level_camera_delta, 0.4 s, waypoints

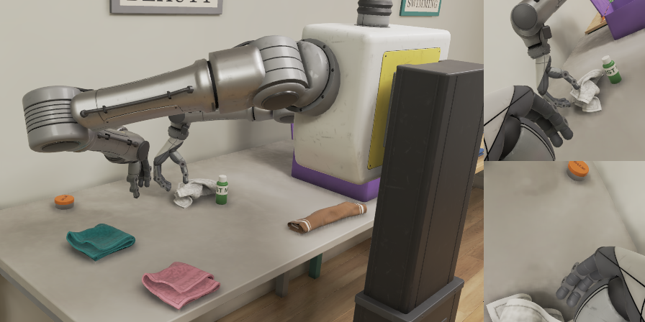R -168 616 1627, 41 91 -6, -91 41 -1, 42, tips 14 22 134, 25 80 135, 6 80 135, -11 81 132. L -239 545 1386, 11 98 18, -16 20 -97, 38, tips 14 -23 134, 25 -78 135, 7 -78 135, -12 -78 131. Base. Camera 667, 2 31 95, 100 -7 0

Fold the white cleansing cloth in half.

R500508500501501501501t500500500i500500500m500499500r500500500 L499500500499499501501t500500500i500501500m500500500 B500500500
